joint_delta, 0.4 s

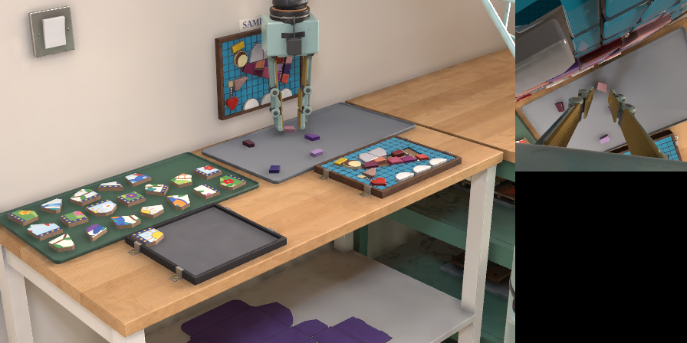R joints 2 37 99 0 44 29, 815 -33 42, 0 0 -100, -52 -86 0, 39. Torso joints 28. Camera -598 1236 723, 71 -58 -39, -64 -76 -2

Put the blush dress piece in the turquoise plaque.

R500505503500492500500
